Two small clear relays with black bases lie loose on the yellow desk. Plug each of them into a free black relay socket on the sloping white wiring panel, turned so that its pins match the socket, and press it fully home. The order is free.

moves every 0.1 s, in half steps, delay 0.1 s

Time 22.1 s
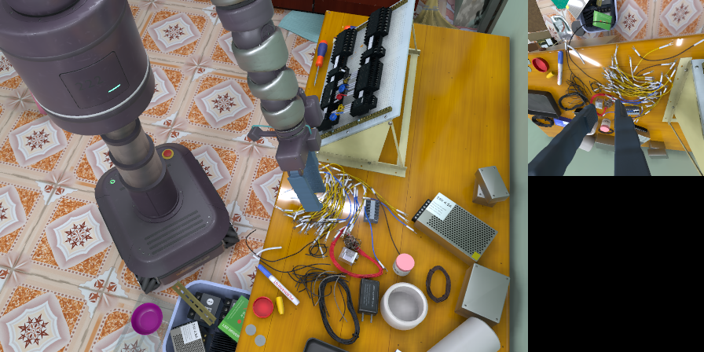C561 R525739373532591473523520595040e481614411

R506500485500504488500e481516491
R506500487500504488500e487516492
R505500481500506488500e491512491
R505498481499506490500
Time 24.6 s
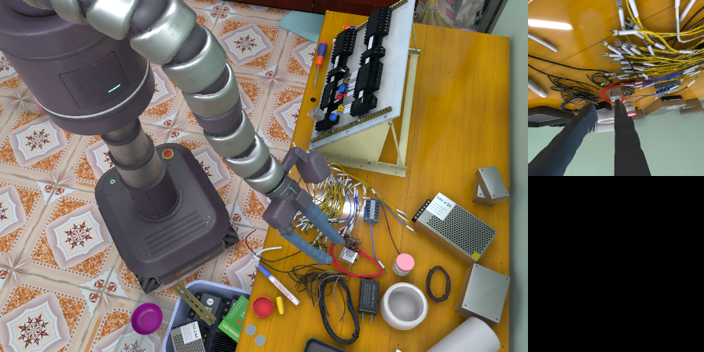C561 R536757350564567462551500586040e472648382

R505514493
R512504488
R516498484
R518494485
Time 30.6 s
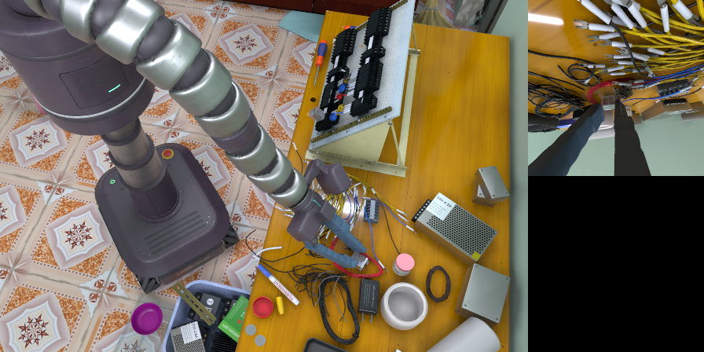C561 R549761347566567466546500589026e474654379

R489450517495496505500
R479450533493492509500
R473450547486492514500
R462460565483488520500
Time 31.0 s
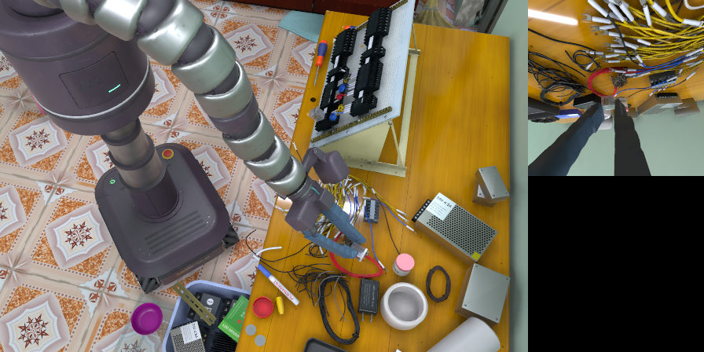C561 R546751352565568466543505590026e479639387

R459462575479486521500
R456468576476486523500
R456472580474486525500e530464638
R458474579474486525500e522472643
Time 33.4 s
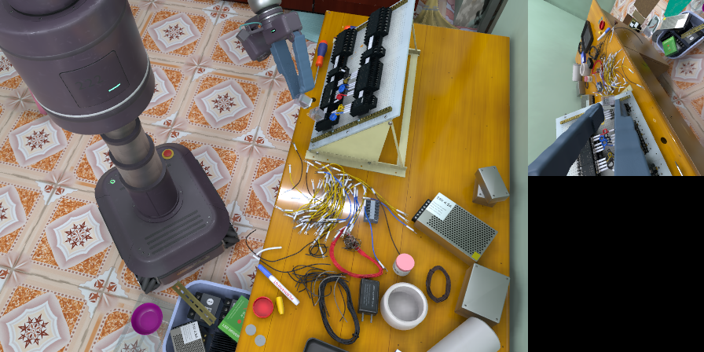C561 R517735444533559426439573531026e481631508

R516518541486488514500
R526520530493492507500
R528524516497494504500
R529524508
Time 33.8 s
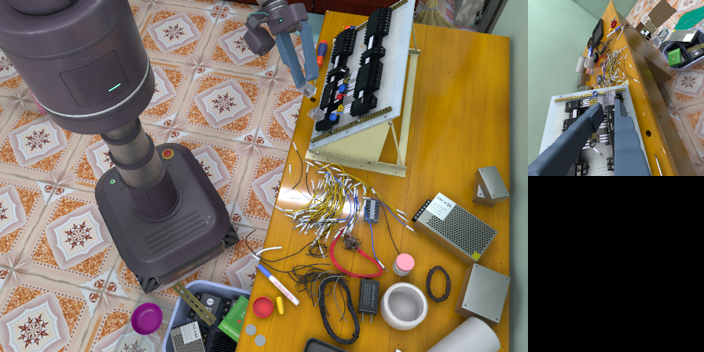C561 R521739453533555423431569520026e480640514

R524516502
R516508500
hold
R501500496
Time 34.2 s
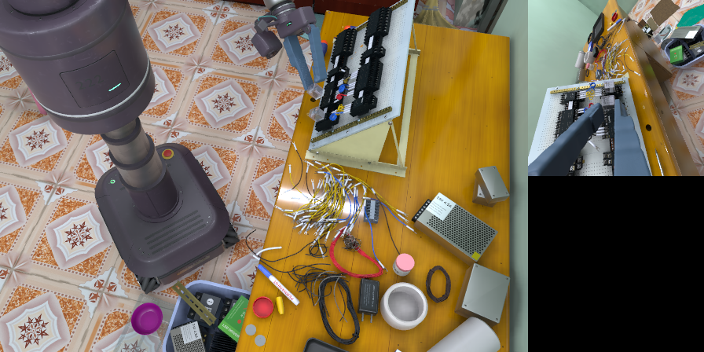C561 R526743454534555423430569519026e481643513

hold
hold
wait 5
R503502496
R505508495
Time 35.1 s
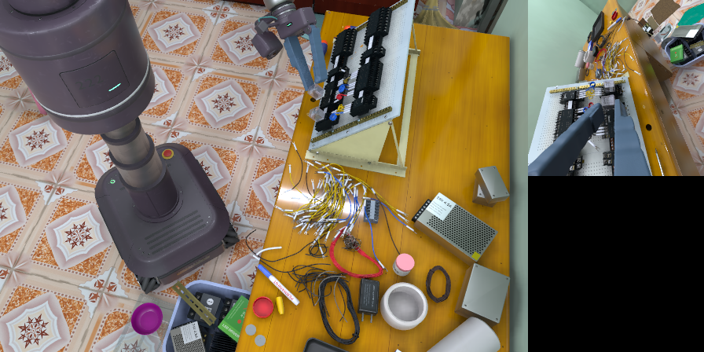C561 R526743454534555424430569519026e481644513

R507514493502498500500
R511516494
R511514494502498500500
R511510496502498500500
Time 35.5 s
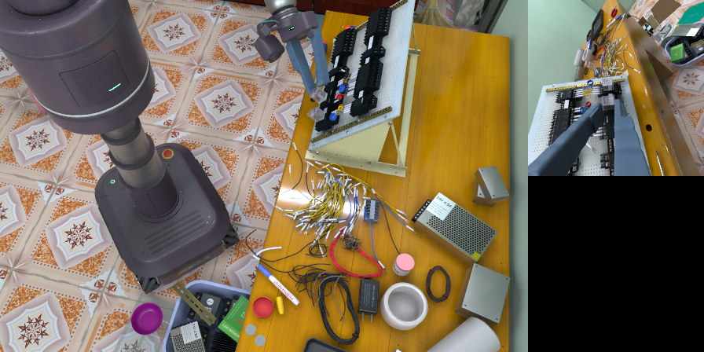C561 R528747453534555424430569519026e482647511

R509508495
R507506493
R507506491
R512510490
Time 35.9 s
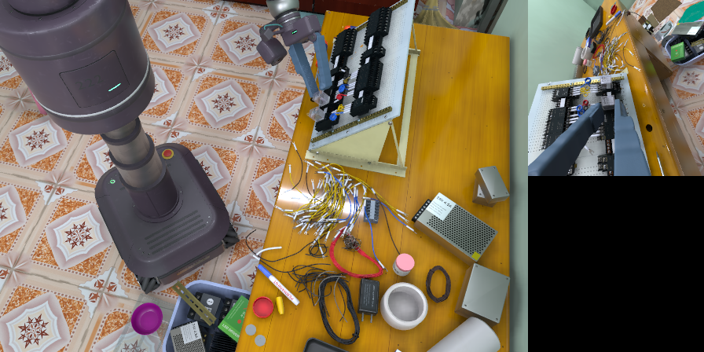C561 R529748453534555424430569518026e483648511

R512512490
R512512488
hold
R512514488
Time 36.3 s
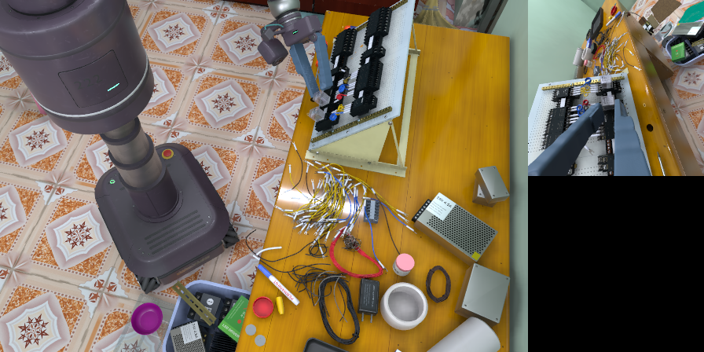C561 R529748453534555423430569519026e483650511

hold
hold
R507510491
R503506492
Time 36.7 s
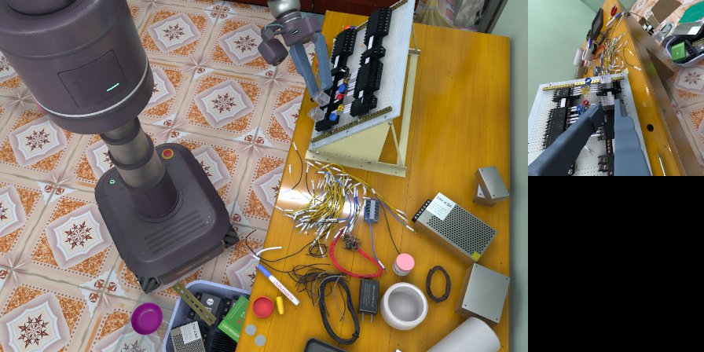C561 R529748453534554423431570519026e483650511

R501502496
R496498497
hold
hold
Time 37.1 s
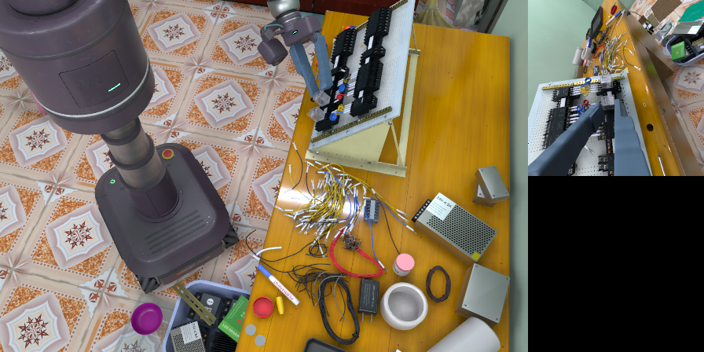C561 R529748453535555424430569519026e483648511

R497498495500500502514
hold
hold
hold
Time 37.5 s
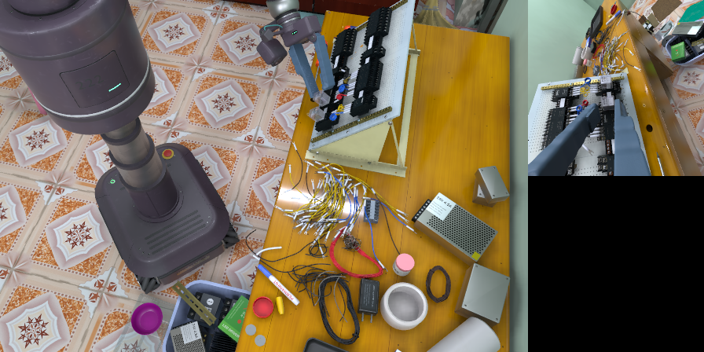C561 R529748452534555424430569518040e483648510

hold
R500498500
R498498500
R494494501
R488488502
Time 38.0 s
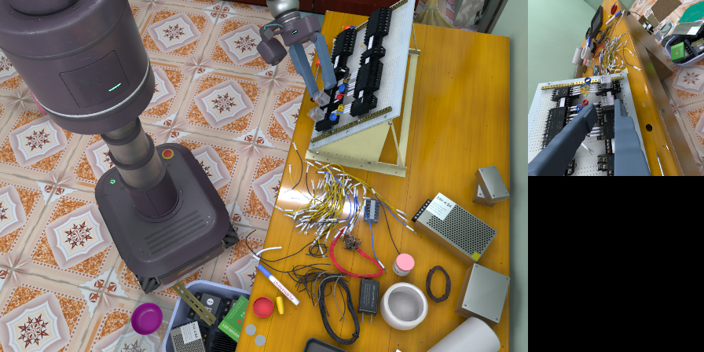C561 R529748453534556424429568518040e483648511

R481482507
R474474510
R466466513
R457458516
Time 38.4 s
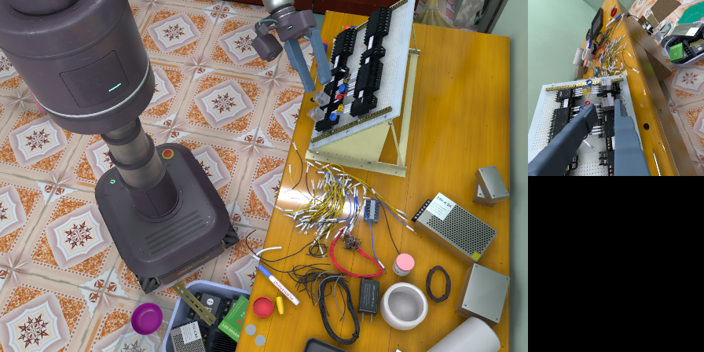C561 R524744455535556425430569518040e480642514

R453452519
R448448521
R451454519
R460460514
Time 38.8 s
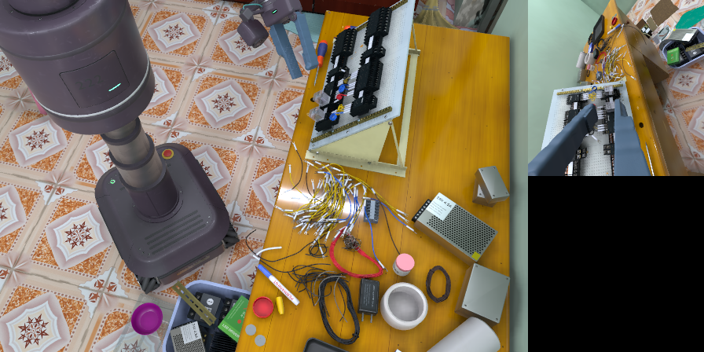C561 R514733460536556425430569518040e473630521

R470472510
R479484505
R490492501
hold
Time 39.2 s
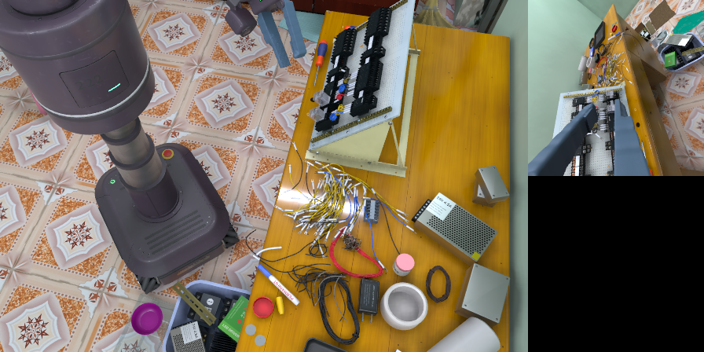C561 R508728462535556425430569518040e469626523

hold
hold
hold
hold
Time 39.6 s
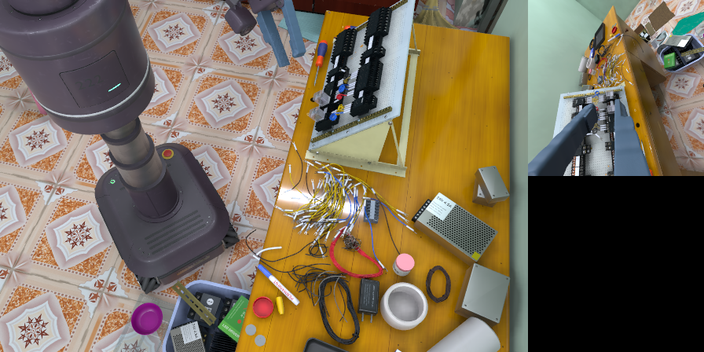C561 R508728462534556424430569518040e470626523

hold
hold
hold
hold
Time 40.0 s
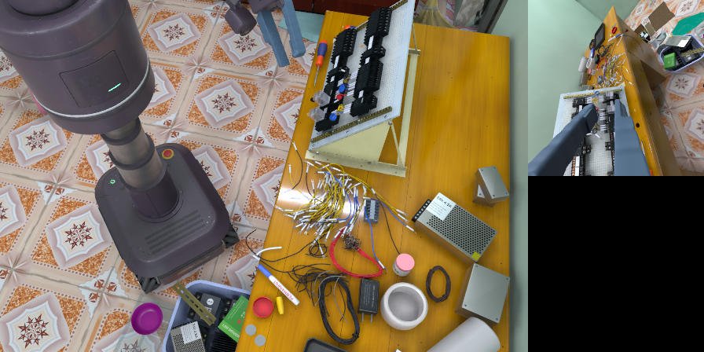C561 R508728462534556424430569518040e470626523

hold
hold
hold
hold
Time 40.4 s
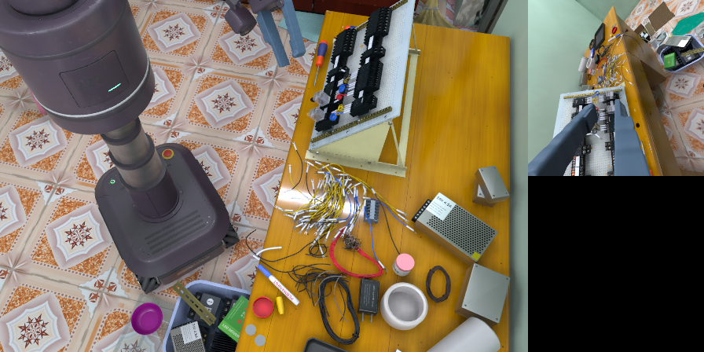C561 R508728462534556424430569518040e470626523

done
